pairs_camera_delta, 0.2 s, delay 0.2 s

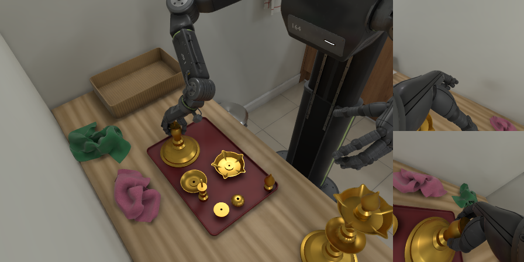R -71 3 994, 8 67 74, -99 1 11, 33, tips 12 16 104, 18 61 105, 3 62 105, -10 56 103, -23 57 92. L 248 4 501, -73 24 64, 27 -76 59, 81, tips 13 10 103, 18 -89 104, 3 -89 105, -11 -90 102, -24 -88 86. Base. Camera 1696, -8 -66 -75

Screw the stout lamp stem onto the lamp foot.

R: position x=+1 y=+0 z=+0 rotation rx=-2.1 ry=-20.3 rz=-21.8 grip=+5 thumb thumb_x=+0 thumb_y=-3 thumb_z=+0 index index_x=+0 index_y=+2 index_z=+1 middle middle_x=+0 middle_y=+3 middle_z=+0 ring ring_x=+0 ring_y=+3 ring_z=+0 little little_x=+0 little_y=+3 little_z=+0 | L: position x=+0 y=+1 z=+0 | base forward=+0 left=+0 turn_left=+0.0
